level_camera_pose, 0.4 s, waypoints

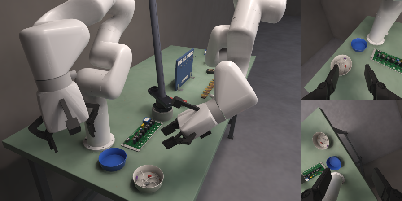R -202 367 486, 13 99 -3, -85 9 -52, 89. L 58 443 599, -84 55 -2, -2 0 100, 60. Camera 594, 0 47 89, 100 0 0
R449592371513599497415509448089 L515611400416555498498500600060

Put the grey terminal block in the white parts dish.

done
